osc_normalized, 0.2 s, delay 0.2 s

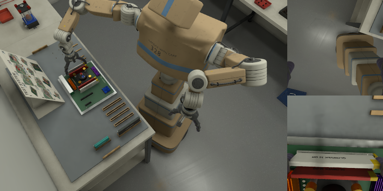R 291 -565 65, 1 2 -100, -94 35 0, 126, tips 0 -73 146, 0 71 146. L 369 254 360, 0 0 -100, 0 -100 0, 126, tips 0 75 146, 0 -74 147. Base. Camera 811 318 1388, -39 -26 -88, -54 84 0

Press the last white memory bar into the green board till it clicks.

[0.001, 0.003, -0.016, 0.000, 0.000, 0.000, -0.78, 0.000, 0.000, 0.000, 0.000, 0.000, 0.000, -0.001, 0.004, 0.000, 0.000, 0.000, 0.000, -1.00, 0.000, 0.000, 0.000, 0.000, 0.000, 0.000, 0.000, 0.000, 0.000]
